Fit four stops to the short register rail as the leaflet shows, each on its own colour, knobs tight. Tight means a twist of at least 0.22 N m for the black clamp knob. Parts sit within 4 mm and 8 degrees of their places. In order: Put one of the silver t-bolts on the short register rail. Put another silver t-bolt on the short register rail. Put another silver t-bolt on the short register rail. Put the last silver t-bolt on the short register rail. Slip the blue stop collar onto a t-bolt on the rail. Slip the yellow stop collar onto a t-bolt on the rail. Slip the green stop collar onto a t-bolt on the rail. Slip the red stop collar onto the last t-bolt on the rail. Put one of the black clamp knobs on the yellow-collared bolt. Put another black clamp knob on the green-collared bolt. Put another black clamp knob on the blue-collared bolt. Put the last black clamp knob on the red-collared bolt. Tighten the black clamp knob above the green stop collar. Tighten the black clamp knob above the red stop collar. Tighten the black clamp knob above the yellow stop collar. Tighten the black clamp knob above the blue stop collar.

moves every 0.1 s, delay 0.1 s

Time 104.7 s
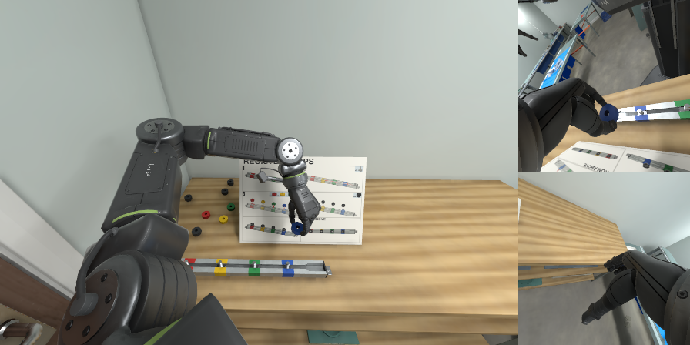C535 R622561243500600500571500570081t513490603i518589604m503590605r489590602l476588586e604537153 L528603322499600500459500591017t513482604i513442605m505463553r492466548l482466544e450547342

L496537483500514500500
L497523489500509500500
L498512494
L499506497
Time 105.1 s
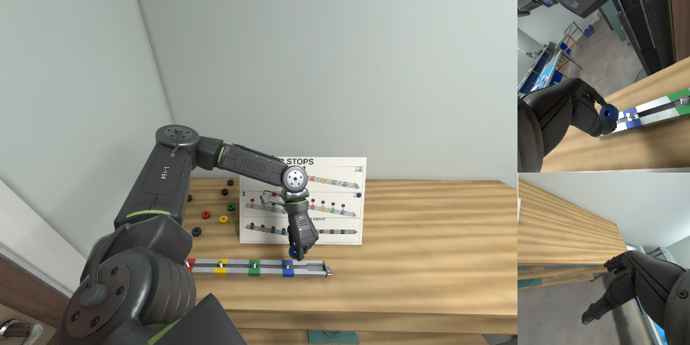C535 R622561242500600500571500570081t513490603i518589604m503590605r489590602l476588586e604538153 L527615317499600500473500596017t513482604i513442605m505463553r492466548l482466544e454550344

hold
Lt502488498m500499499r500499499l500499499
hold
hold
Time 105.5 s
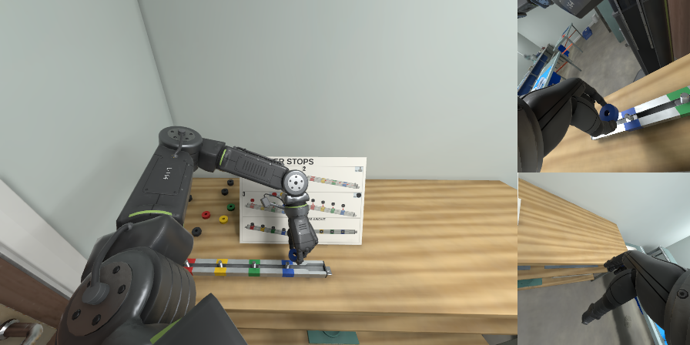C535 R622561242500600500571500570081t513490603i518589604m503590605r489590602l476588586e604538153 L527617316499600500475500597018t514482604i513442605m505462553r492466547l482465543e454551344

hold
Lt500488498r499499500
hold
hold
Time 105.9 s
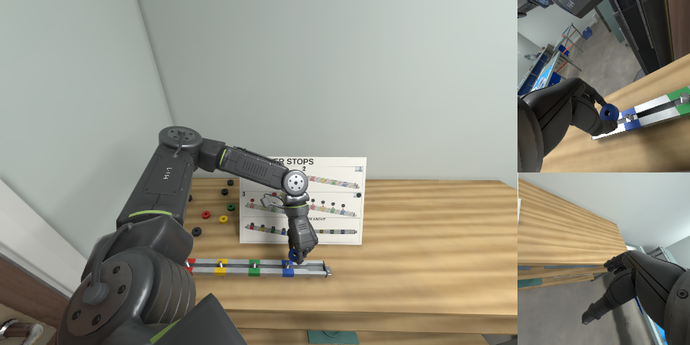C535 R622561242500600500571500570081t513490603i518589604m503590605r489590602l476588586e604538153 L527617316499600500475500597018t514482605i513442605m505462553r492465547l482465543e454551344

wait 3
L498500500
hold
L499500500500501500500
hold
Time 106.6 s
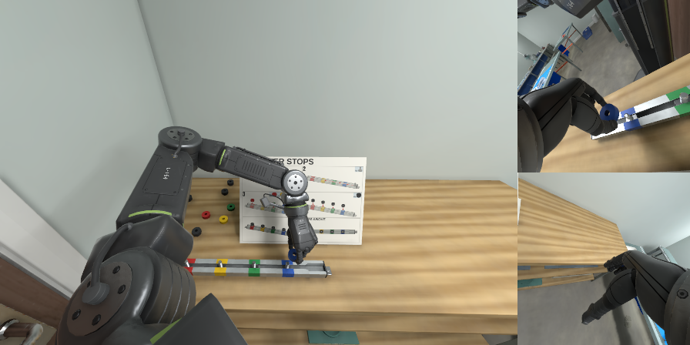C535 R622561242500600500571500570081t513490603i518589604m503590605r489590602l476588586e604538153 L527617316499600500475500597018t514482605i513442605m505462553r491464547l482465543e454551344

hold
L499499499
hold
hold
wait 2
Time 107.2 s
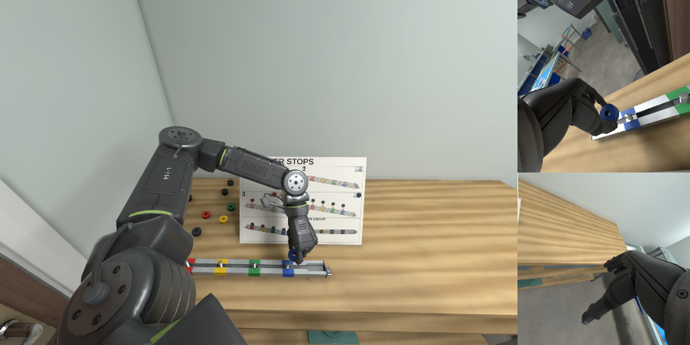C535 R622561242500600500571500570081t513490603i518589604m503590605r489590602l476588586e604538153 L527617316499600500475500597018t514482605i513442605m505462553r491464547l482465543e454551344

L496506499
L493511499
L491514498
L491512498t499488497i501513497r500499500
L493511498e498501500
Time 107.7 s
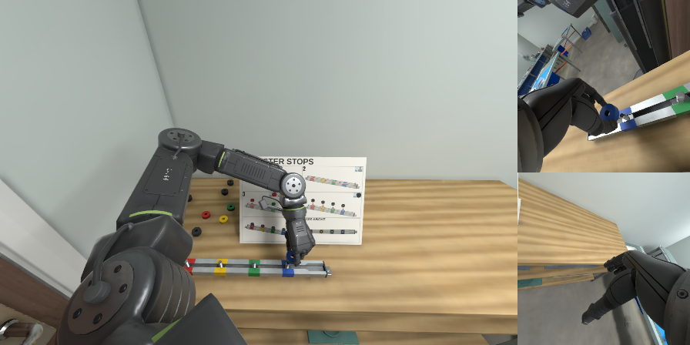C535 R622561242500600500571500570081t513490603i518589604m503590605r489590602l476588586e604538153 L525620316499600500475500597018t514482605i513442605m505462553r491464547l482465543e453553344

L495509499
L496509499
L497509499
L498508499
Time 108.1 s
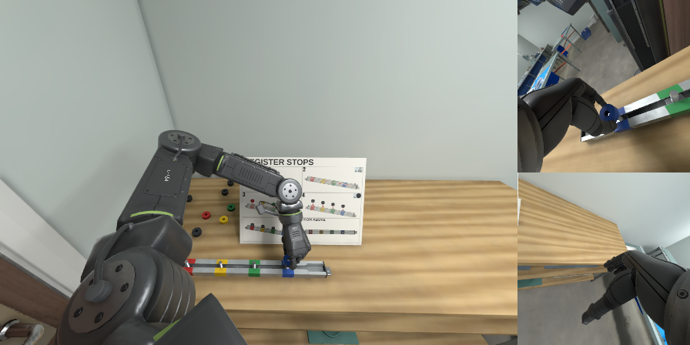C535 R622562243500600500571500570081t513490603i518589604m503590605r489590602l476588586e604538153 L524624316499600500475500597018t513482604i513442605m505462553r491464547l482465543e453553344

L498507499
hold
L499502500
hold
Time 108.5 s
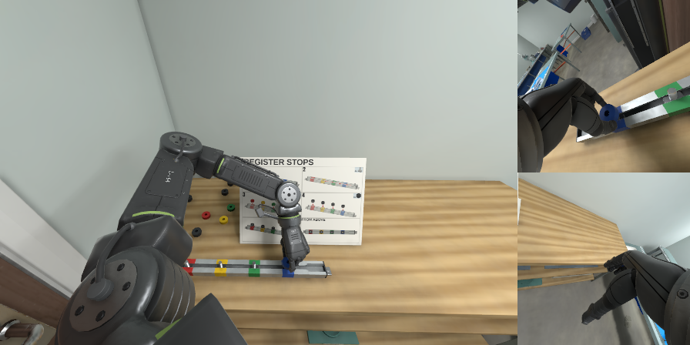C535 R622562242500600500571500570081t513490603i518589604m503590605r489590602l476588586e604538153 L524626316499600500475500597018t513482604i513442605m505462553r491464547l482465543e453554344

hold
hold
L499504499
L499509499
L499512499
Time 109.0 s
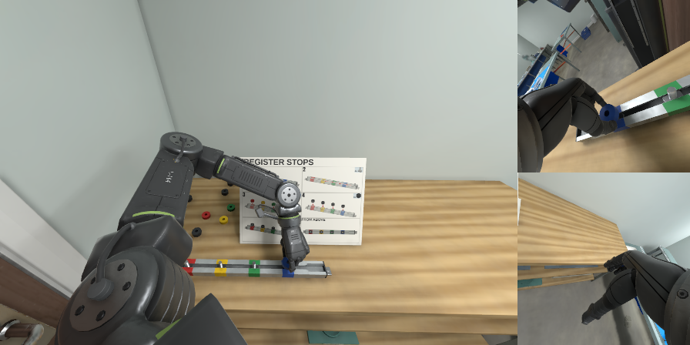C535 R622562243500600500571500570081t513490603i518589604m503590605r489590602l476588586e604538153 L524627316499600500475500597018t513482604i513442605m505462553r491464547l482465543e453555344

L499512499t500491499i501509498
Lt500497500i501503500
Lt500501500i500499500
L499499500t500501500i500499500
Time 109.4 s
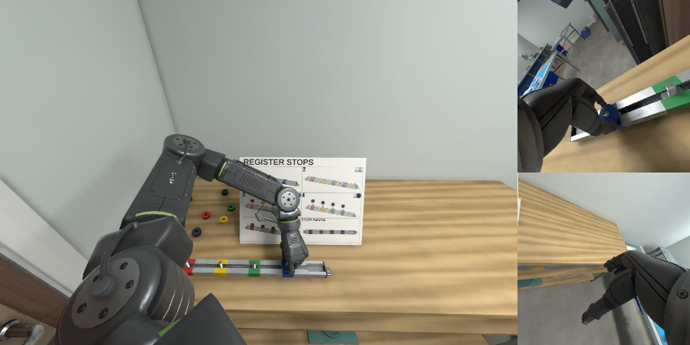C535 R622562242500600500571500570081t513490603i518589604m503590605r489590602l476588586e604538153 L523631316499600500475500597019t513483605i513441606m505462553r491464547l482465543e454556344

Lt500502500i500498500
L500499500t500502500i500498500
Lt500505500i500494500m500501501r500501501l500501501
Lt500505500i500493500m500501505r500500503
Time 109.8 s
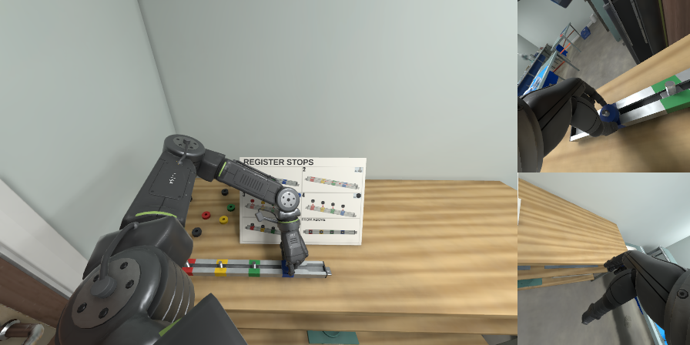C535 R622562243500600500571500570081t513490603i518589604m503590605r489590602l476588586e604538153 L524631316499600500475500597023t513485605i513439605m505462553r491464547l482465543e454556344

Li500494500m500502506r500501504l501502504
Lm500501506l500501503
Lm500500505r500502504l501501505
L499497499500498500500r500501504
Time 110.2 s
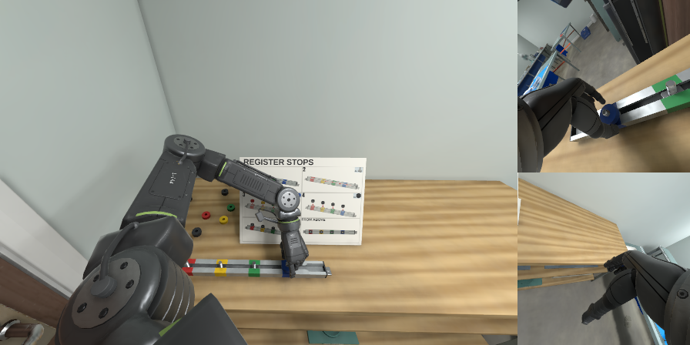C535 R622562243500600500571500570081t513490603i518589604m503590605r489590602l476588586e604538153 L524631316499600500475500597029t513490605i513432606m505464559r491465551l482467546e454556344

L499491499500495500500m500500502r500501503l501500503
L499483499500490500500m500500501r500500502
L500472499500484500500m500500501l500500501
L506466500500478499500t500501500i500499500e482487494
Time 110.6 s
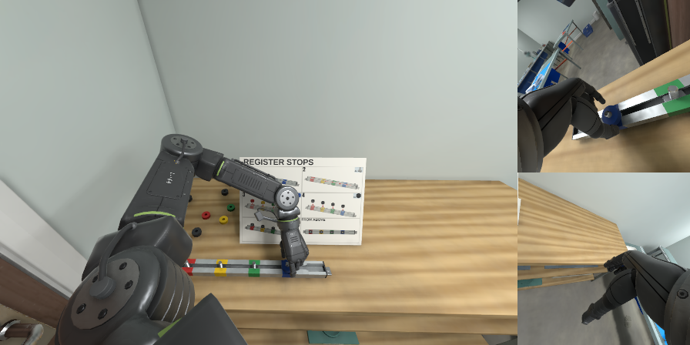C535 R622562242500600500571500570081t513490603i518589604m503590605r489590602l476588586e604538153 L523628316499600500471500596030t513490605i513432606m505464562r491466555l482467550e452555344

L519468500500476499500
L534475500500476500500
L550485499500478500500
L559492499500480500500
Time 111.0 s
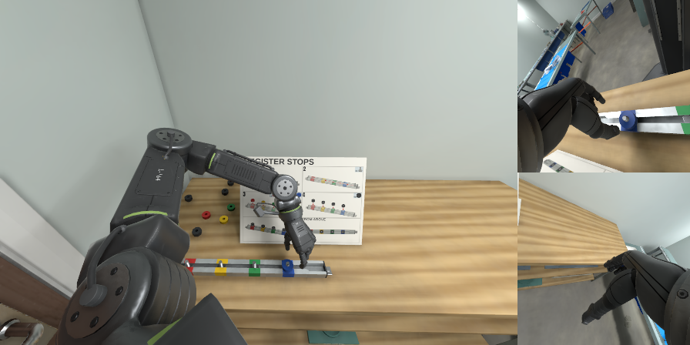C535 R622561243500600500571500570081t513490603i518589604m503590605r489590602l476588586e604538153 L529618316500600500447500585031t513491605i513431605m505463562r491466555l482467550e450551343

L562497499500483499500e553488505
L556499499500485499500e550490502
L543499499500489499500e541490499
L529500499500492499500e527496499
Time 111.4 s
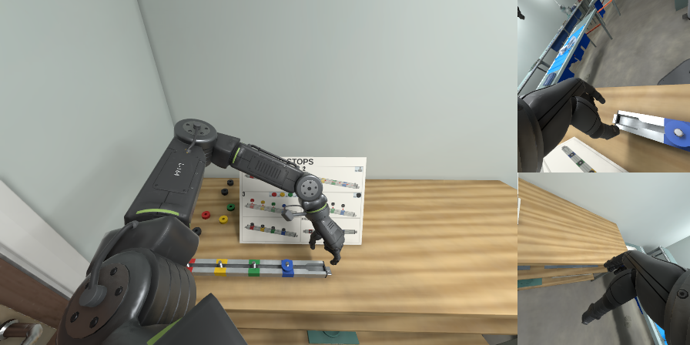C535 R622561242500600500571500570081t513490603i518589604m503590605r489590602l476588586e604538153 L551616316499600500429499570031t513491605i513431605m505463562r491466555l482467550e469545344

L515500500e515498499
Le505500500
hold
hold
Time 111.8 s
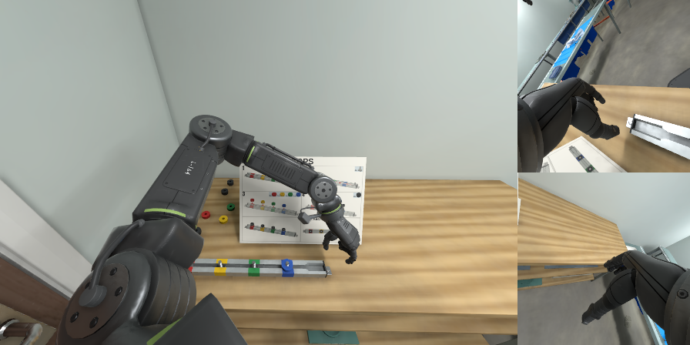C535 R622561242500600500571500570081t513490603i518589604m503590605r489590602l476588586e604538153 L556616316499600500425500566031t513491605i513431605m505463562r491466555l482467550e473545344

hold
B501498504
B502495511
B504490521
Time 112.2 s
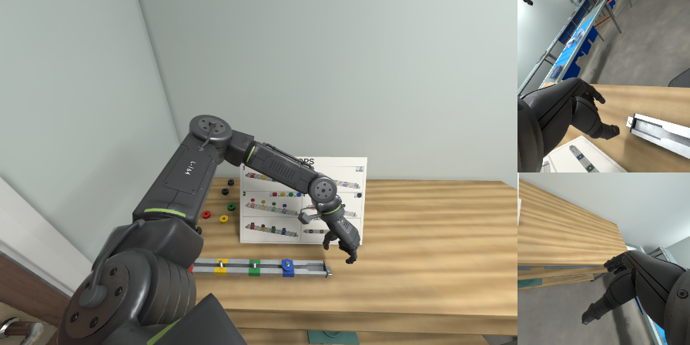C535 R622561242500600500571500570081t513490603i518589604m503590605r489590602l476588586e604538153 L557616316500600500425500566031t513491605i513431605m505463562r491466555l482467550e473545344

B505486530
B507482540
B509478548
B511475555
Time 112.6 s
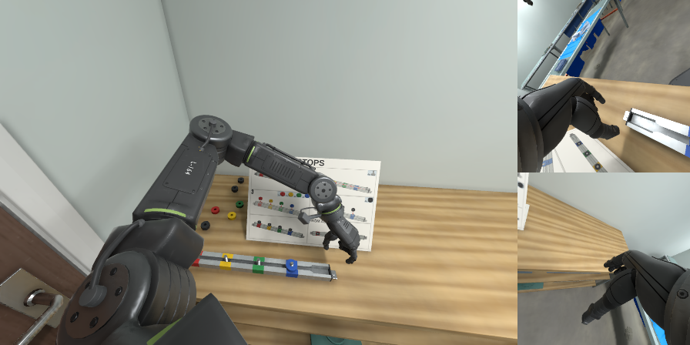C535 R622561243500600500571500570081t513490603i518589604m503590605r489590602l476588586e602537151 L557616316500600500425500566031t513491605i513431605m505463562r491466555l482467550e474545345

B512472562
B513469568
B515467573
B516465577
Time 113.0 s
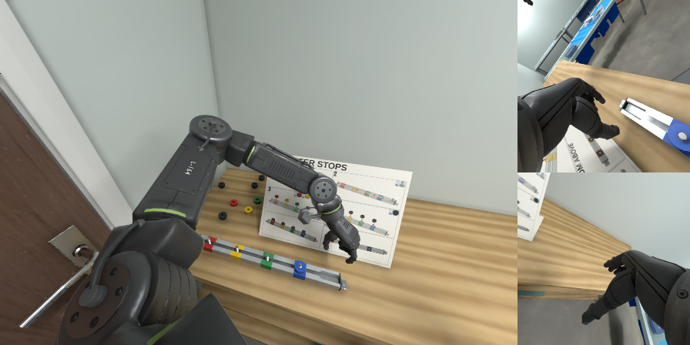C535 R622561243500600500571500570081t513490603i518589604m503590605r489590602l476588586e604537153 L557616316500600500425500566031t513491605i513431605m505463562r491466555l482467550e473545344

B516464580
B516463582
B517463582
B517464581
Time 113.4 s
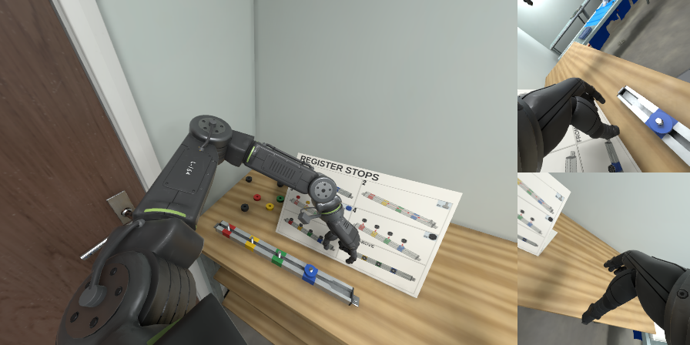C535 R622561243500600500571500570081t513490603i518589604m503590605r489590602l476588586e604537153 L556616316500600500425500566031t513491605i513431605m505463562r491466555l482467550e473545344

B516465579
B515466576
B514467573
B513469568
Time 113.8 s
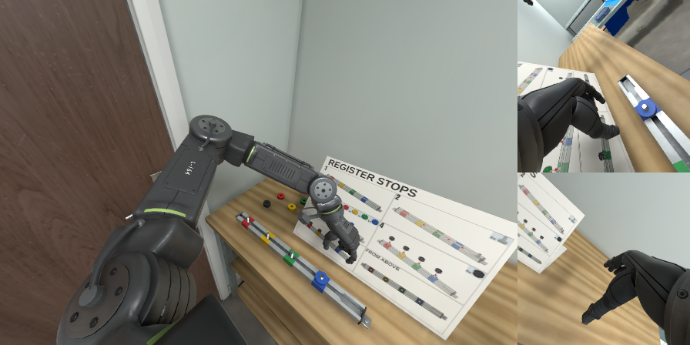C535 R622561243500600500571500570081t513490603i518589604m503590605r489590602l476588586e600537151 L556616316500600500425500566031t513491605i513431605m505463562r491466555l482467550e474545346

B512472561
B511476554
B509479546
B507483538
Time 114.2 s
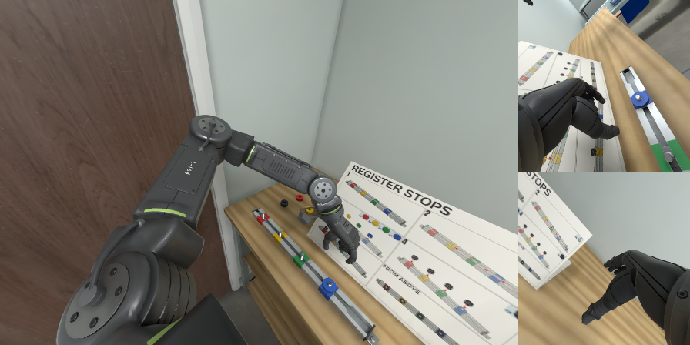C535 R622561243500600500571500570081t513490603i518589604m503590605r489590602l476588586e601538152 L556616316500600500425500566031t513491605i513431605m505463562r491466555l482467550e473545345

B505487529
L498499499 B503491520
B501495510
hold
